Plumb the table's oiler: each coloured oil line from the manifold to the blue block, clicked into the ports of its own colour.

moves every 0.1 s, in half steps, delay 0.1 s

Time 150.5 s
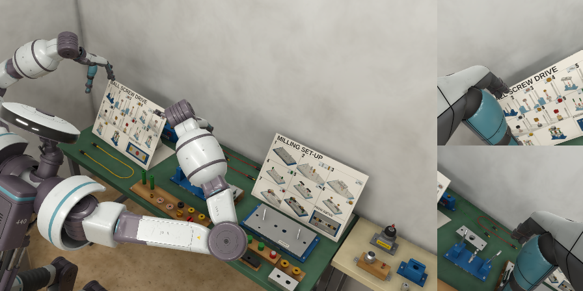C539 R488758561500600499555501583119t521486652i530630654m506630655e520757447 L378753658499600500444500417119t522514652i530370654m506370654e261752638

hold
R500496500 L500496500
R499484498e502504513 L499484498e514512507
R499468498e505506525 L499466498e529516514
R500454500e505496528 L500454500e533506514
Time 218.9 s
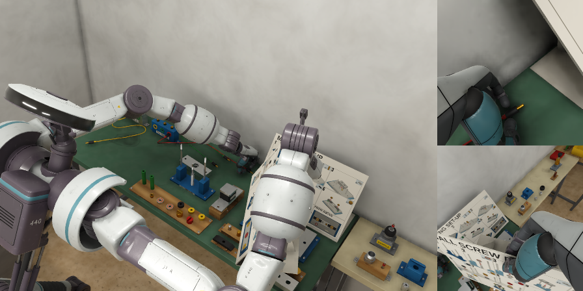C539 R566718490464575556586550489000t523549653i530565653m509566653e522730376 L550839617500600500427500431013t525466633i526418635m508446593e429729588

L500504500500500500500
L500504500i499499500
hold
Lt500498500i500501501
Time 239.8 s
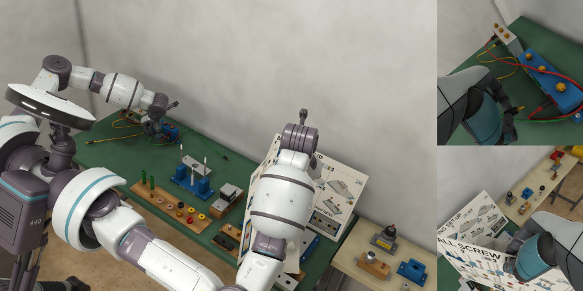C539 R565718490464575556586550489000t521549653i530565653m505567654e522729376 L435825652516598485576478439000t523456632i528430635m509444578e342725628

L506526544498484501500
L516516535
L516508523
L508504512
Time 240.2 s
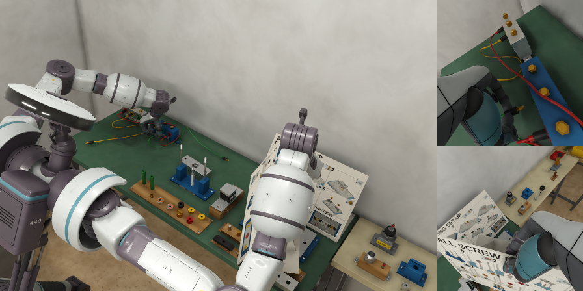C539 R566718490464575555586550488000t521549653i530565653m505567654e522729376 L435830661518597486586477454000t523456632i528430635m509444578e345730629

hold
hold
hold
hold
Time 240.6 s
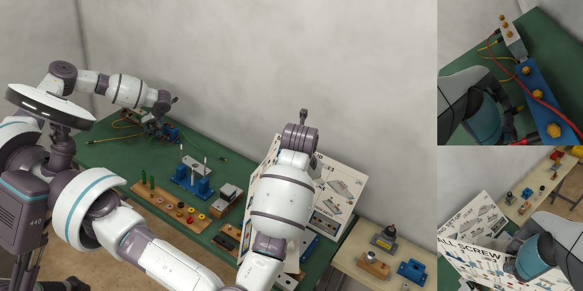C539 R566718490464575556586550489000t521549653i530565653m505567654e522729376 L436830663518597486586477454000t523456632i528430635m509444578e347731628

hold
hold
hold
L502496503500498500500
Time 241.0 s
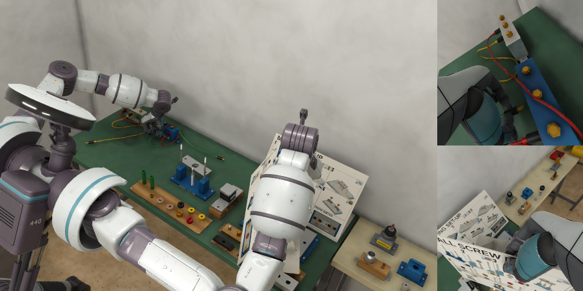C539 R566718490464575556586550489000t521549653i530565653m505567654e522729376 L436830662518597486586477453000t523456632i528430635m509444578e347731628

L507494507t507480490
L511494509500498500500
Rt505542478m502486493 L511498512
L508500512
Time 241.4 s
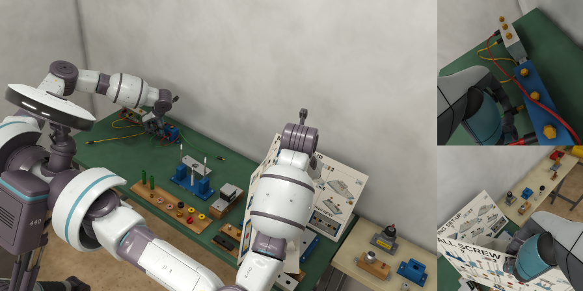C539 R566718490464575556586550488000t521549653i530565653m505567654e522729376 L437829664518597486586477454000t524456632i528430635m509444578e348731628

L506500508
L506500508
L507500510
hold
